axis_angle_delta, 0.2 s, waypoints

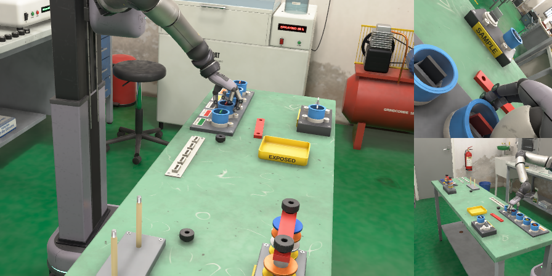R 441 -178 42, 2 0 -100, 100 -8 2, 42, tips 10 11 104, 21 66 105, 5 66 104, -9 36 47. Base. Camera 579 -1645 576, -12 91 -40, 99 16 6

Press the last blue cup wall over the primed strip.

position: -0.1 -0.1 0.8; rotation: 0.09 0.99 0.11 0.9; gripper: 2.7; thumb: 0.5 3.1 -0.8; index: -0.2 -1.5 -0.3; middle: 0.0 -1.2 -0.2; ring: 0.0 0.0 -0.1
base: 0.0 0.0 0.0
